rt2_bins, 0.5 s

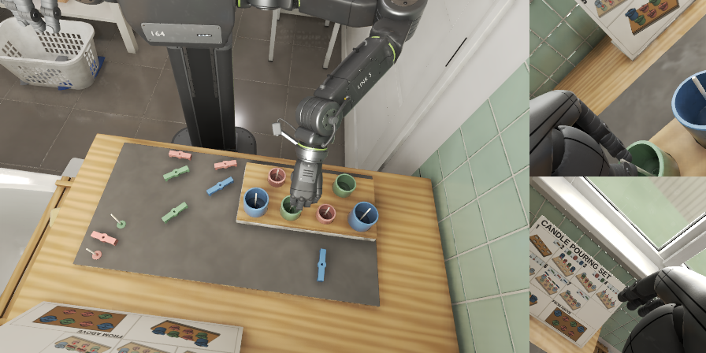R 492 -25 508, 10 -6 -99, 97 -23 11, 81, tips 13 -10 103, 18 89 104, 3 90 105, -11 90 102, -24 88 86. L 542 270 91, 6 -1 -100, -98 17 -6, 0, tips 13 -31 104, 14 -44 105, 6 -37 61, -8 -33 54, -18 -33 49. Base. Camera 822 157 713, -48 7 -87, 3 100 6

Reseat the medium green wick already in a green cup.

0 128 128 128 128 128 128 0 128 128 128 128 128 128 128 128 128 128 128 128 128 128 128 128 129 152 128 128 128 255 128 128 128 128 128 128 128 128 128 128 128 128 128 128 128 128 128 128
